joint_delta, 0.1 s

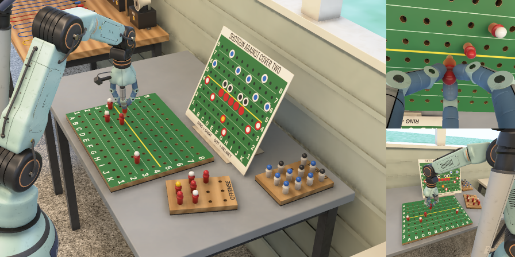R joints -53 19 96 -8 57 -25, 295 400 130, -1 5 -100, 16 99 5, 9, tips 0 -14 147, 11 5 145, -10 5 145. Torso joints 162. Base. Camera 190 -1247 1092, 17 82 -55, 98 -20 1

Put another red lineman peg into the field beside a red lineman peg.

R499527498486494512497t500522488i481485486m519485486
